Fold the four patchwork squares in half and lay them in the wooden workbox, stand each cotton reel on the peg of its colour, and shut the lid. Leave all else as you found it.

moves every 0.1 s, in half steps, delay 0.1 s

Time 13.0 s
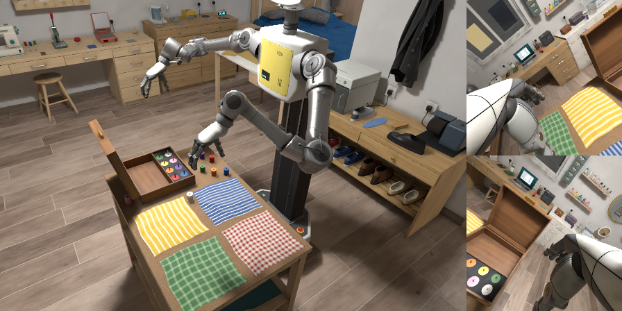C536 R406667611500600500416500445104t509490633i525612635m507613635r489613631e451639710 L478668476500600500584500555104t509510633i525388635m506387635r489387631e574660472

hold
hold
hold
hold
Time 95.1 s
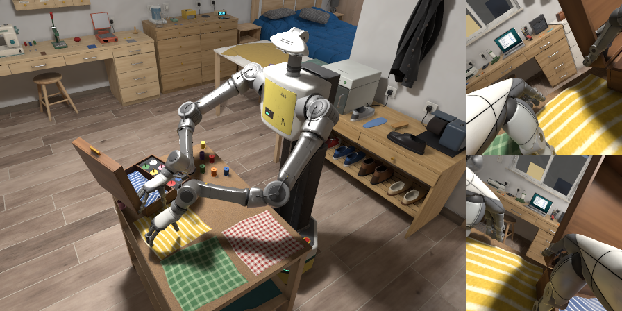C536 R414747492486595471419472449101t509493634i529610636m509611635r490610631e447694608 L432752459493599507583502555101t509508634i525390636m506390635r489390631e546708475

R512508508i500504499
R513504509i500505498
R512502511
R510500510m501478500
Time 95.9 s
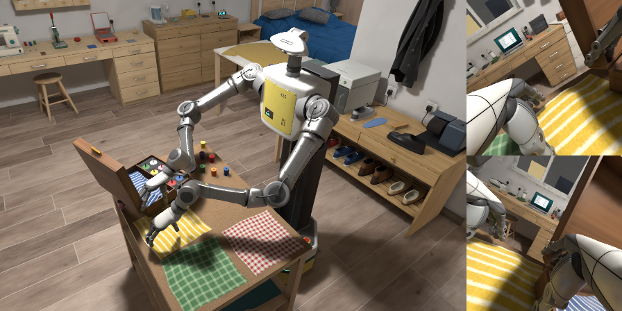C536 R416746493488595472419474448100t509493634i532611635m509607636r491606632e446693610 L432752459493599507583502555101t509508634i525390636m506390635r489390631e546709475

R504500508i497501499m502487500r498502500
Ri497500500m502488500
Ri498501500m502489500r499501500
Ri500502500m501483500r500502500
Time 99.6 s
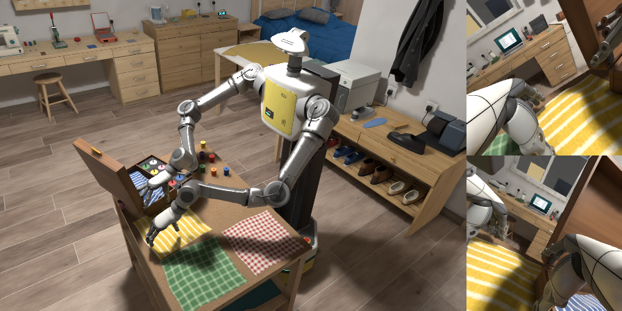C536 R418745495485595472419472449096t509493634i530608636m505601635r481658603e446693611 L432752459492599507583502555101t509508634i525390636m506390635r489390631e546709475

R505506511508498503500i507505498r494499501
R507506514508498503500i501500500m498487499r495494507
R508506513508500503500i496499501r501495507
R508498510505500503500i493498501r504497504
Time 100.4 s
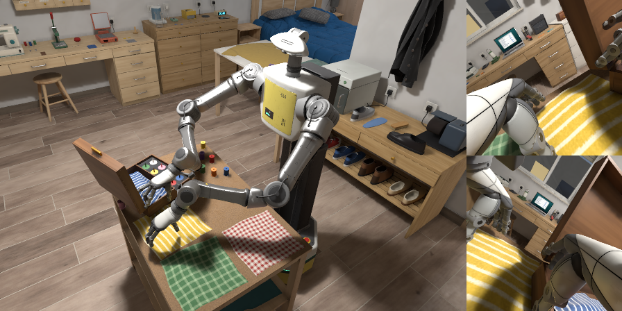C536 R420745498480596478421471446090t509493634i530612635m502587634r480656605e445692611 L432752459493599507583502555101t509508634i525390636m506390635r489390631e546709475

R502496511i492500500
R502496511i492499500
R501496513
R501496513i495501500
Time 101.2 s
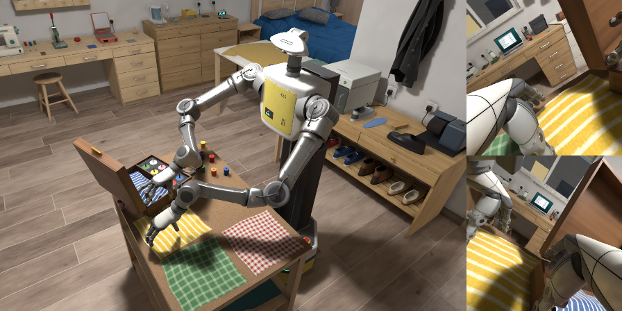C536 R421745500480596479421471446090t509493634i522612635m502587634r481656605e444692614 L432752459493599507583502555101t509508634i525390636m506390635r489390631e546709475

hold
Rt500503500i501498500m502511501r503490510 Lt500501500i500499500m500499500r500499500
R507492504t500500499m504522502r508456526 L503496502t500503499i500497499m500497500r500497500
R514484512t499496499i500501500m504524501r507460524e495490504 L506492502
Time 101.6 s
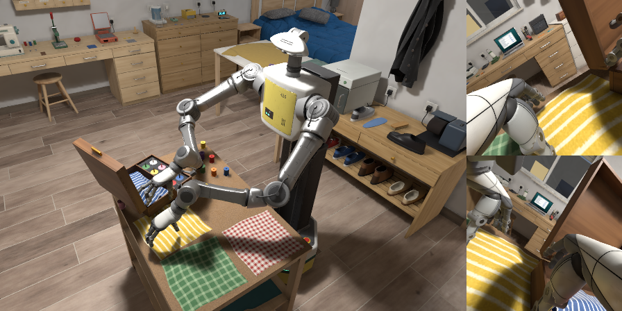C536 R421744500480596479421471446091t509495634i525611635m503593635r482650611e445692613 L432752459493599507583502555102t509508634i525390636m506390635r489389631e546709475

R523474520t499495499e490486510 L511488502
R528466526r501492503 L514484505
R529460536 L518480510
R526452547 L523474513
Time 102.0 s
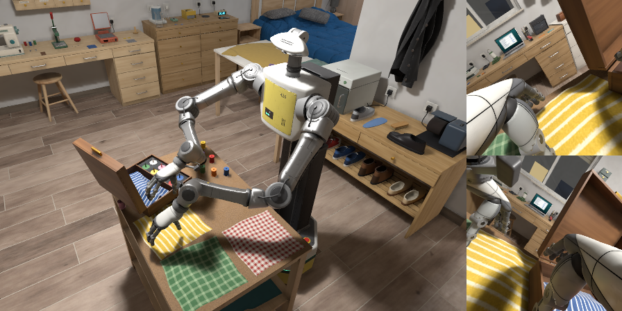C536 R426739504480596478421471446104t509490633i525612635m507613635r488614631e443690616 L434750459492599507583502555104t509510633i525389635m507388635r489387631e547709474

R503456555502494497500 L524472521503498499500
R474466560503488492500e477456566 L526468530504496501500
R451478561503482488500e477446576 L520470535503494502500
R446484562505478486500e482444577 L513476538503492502500
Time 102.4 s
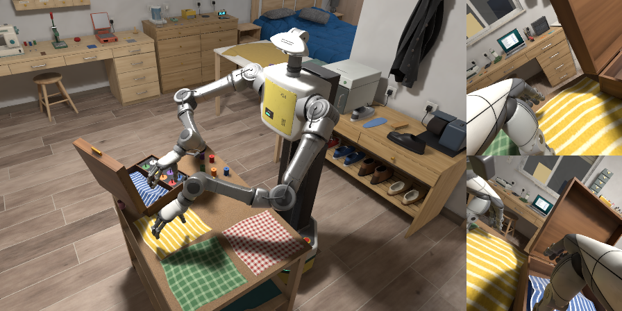C536 R424731516484596478423474441104t509490633i525612635m507613635r488613632e439685628 L439744464491599509582502557104t509511633i525389635m507388635r489387631e551710472

R444486561503476485500e485440572 L510480538505490503500
R442488560503478485500 L509480537505490503500
R444488558503480485500 L507484539505490503500
R444490558503480485500 L506486538505490503500
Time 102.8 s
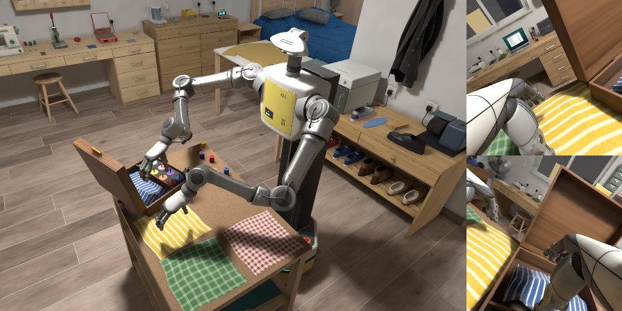C536 R413729528498598480432484429104t509490633i525612635m507613635r488613632e436672644 L440740472488599511578502563104t509511633i525389635m507388635r489387631e552713474

R442492560500484486500 L505490539506490502500
R442494557499488487500 L505492539505490503500
R441496554499494487500 L502494543507488504500
R438498552499500487500e497452505 L504498541507488504500
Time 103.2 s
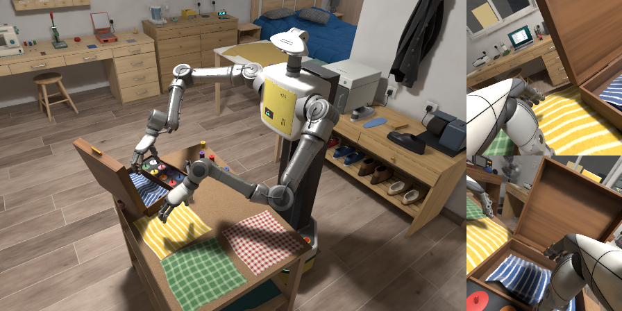C536 R401728540510597480439490421104t509490633i525612635m507613635r488613632e436660653 L441738480485598514573502569104t509511633i525389635m507388635r489387631e551717479

R436500548498504489500e497460498 L502500543507486504500
R435502546498504492500e495466487 L502500543507486507500
R434502544498506492500e496478485 L500498543507486507500
R433504542500508490500e495500479 L500498543507486507500
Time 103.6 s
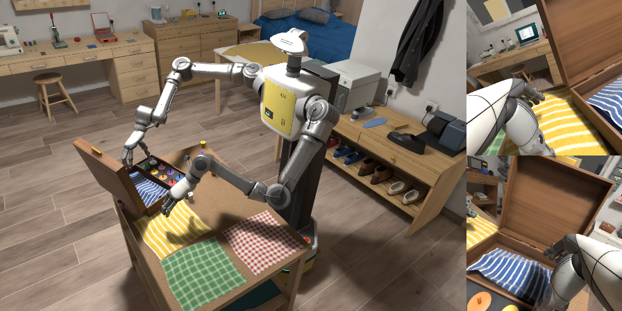C536 R387729550518596478437494423104t509490633i525612635m507613635r488613632e435651654 L440738489479596517565501576104t509511633i525389635m507388635r489387631e550721485

R434510540500508490500e496522481 L499502545507486507500
R434508537498508492500e496532478 L496500545505486506500e489504524
R435514536498508492500e497540472 L492500550505486506500e485492512
R438520535498508492500e497548462 L490500554507486507500e482490509
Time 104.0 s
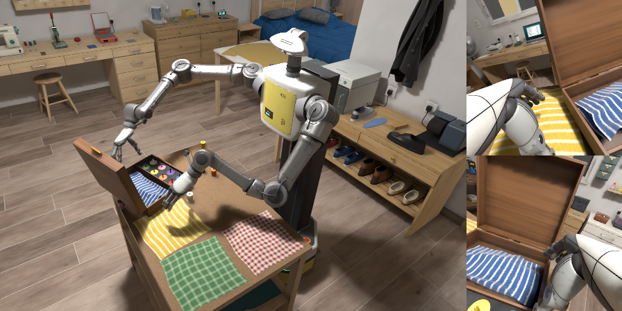C536 R374731558523594476433497426104t509490633i525612635m507613635r488613632e435653652 L439738498473594519558500581104t509511633i525389635m507388635r489387631e549724492

R456540526499508494500e498552460 L486516549505490506500e481490504
R479560513499504497500e501554462 L481534538503494502500e482488498
R498566503 L484544523e485486490
R503560499 L488544511e491490492
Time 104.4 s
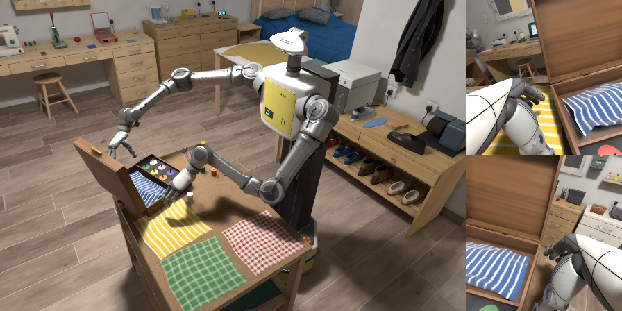C536 R364741563527593473430500429104t509490633i525612635m507613635r488613632e435663645 L435743509468593520551500586104t509511633i525389635m507388635r489387631e546722493

R504546501 L495536504e498498499
R506532499 L496526502
R504518501 L499514502
hold
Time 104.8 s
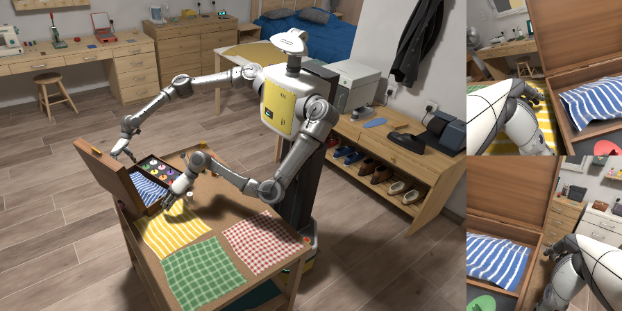C536 R364750563527593473430500429104t509490633i525612635m507613635r488613632e435670642 L433750510468593520551499586104t509511633i525389635m507388635r489387631e545722492

hold
hold
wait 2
R504494498
hold
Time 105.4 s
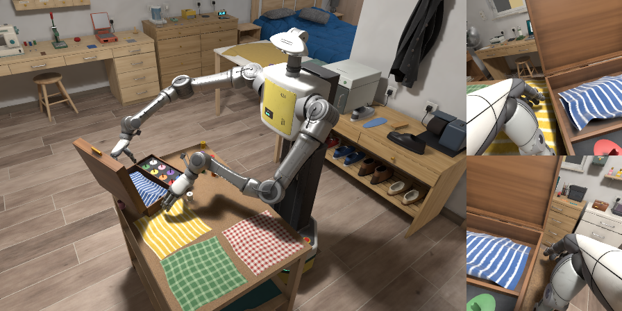C536 R364751563526593474430500429104t509490633i525612635m507613635r488613632e436671641 L433751510468593520551499586104t509511633i525389635m507388635r489387631e545722492

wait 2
R506496499 L502498501
R507496497 L499498502
R511496495 L497498505499500502500
R512496493 L496498507
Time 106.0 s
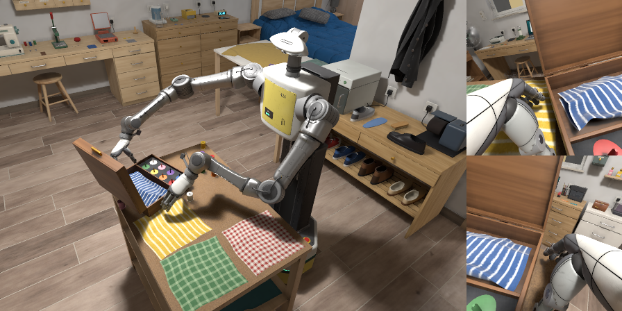C536 R365751563526593474430500429104t509490633i525612635m507613635r488613632e436671641 L433751510468593520551499586104t509511633i525389635m507388635r489387631e545722493

R514498493 L494500505
R514498493 L493498507
R514498493500502500500 L493498507
R511496495 L494498508
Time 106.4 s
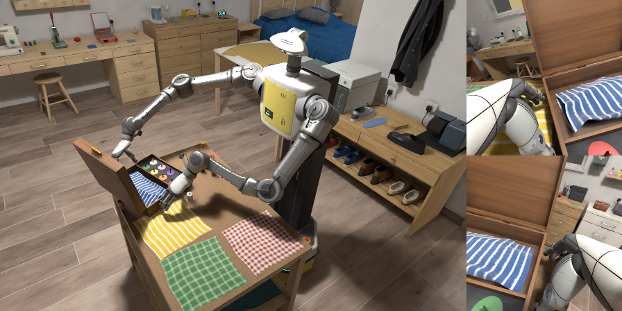C536 R366751562526593474430500429104t509490633i525612635m507613635r488613632e435670642 L431751511468593519551500586104t509511633i525389635m507388635r489387631e543722494

R511496495 L497498505
R511498495 L498498503
L498498503499500502500
Lt500499501i502499500
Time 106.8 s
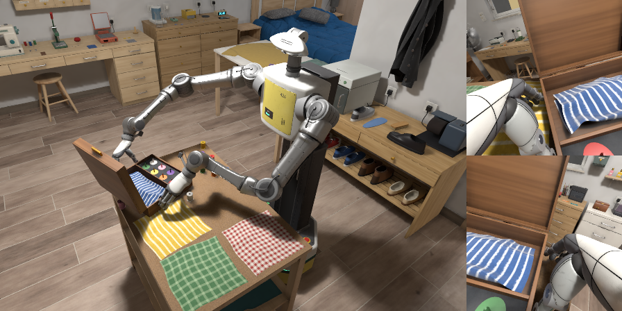C536 R368751561526593474429500429104t509490633i525612635m507613635r488613632e435669643 L430751512468593519551500586104t509511632i524388635m507388635r489387631e542721495

hold
hold
R509494494499498497500 L499494504500502500500t500498500i503498499
R511492495499496497500 L498492506500504500500
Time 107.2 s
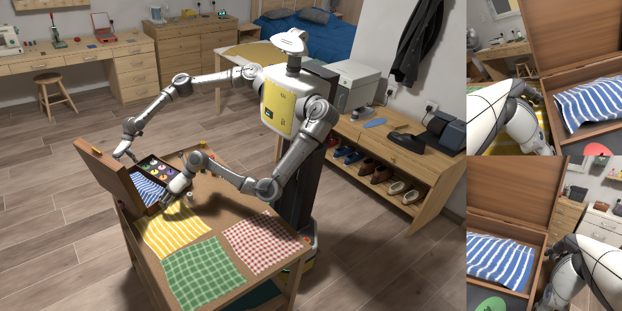C536 R368751561526593474430499429104t509490633i525613635m507613635r488613632e435669643 L430751512468593519552501586104t509511633i523388635m507388635r489387631e542721495

R511490495 L497490505t500498501i504499500
R509486497 L498486506501502503500
R512486501500502500500 L497486508501504503500
R513490506500504500500i504499500 L497488508i505501500
